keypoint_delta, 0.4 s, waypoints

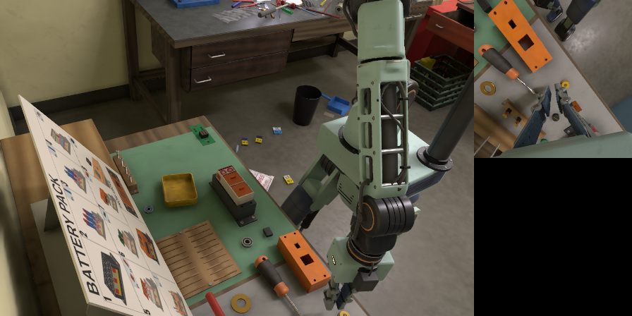R 283 731 396, 0 100 0, 99 0 11, 13. Base. Camera 795, 7 67 74, 99 -11 0

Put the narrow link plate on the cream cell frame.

R551515427502501489498501506 B500500500
